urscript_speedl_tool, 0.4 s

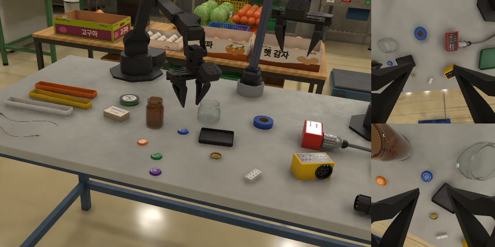R 40 469 1013, 1 100 -4, 86 1 51, 45. L 311 291 997, -1 100 -3, 89 0 -46, 66. Camera 565, 2 47 88, 100 -5 0

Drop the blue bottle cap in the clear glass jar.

speedl(in_tool([-0.003, -0.036, 0.091, -0.01, 0.06, -0.07]), a=5) # right
rq_move(81) # right
speedl(in_tool([0.000, 0.000, 0.000, 0.00, 0.00, 0.00]), a=5) # left
rq_move(0) # left
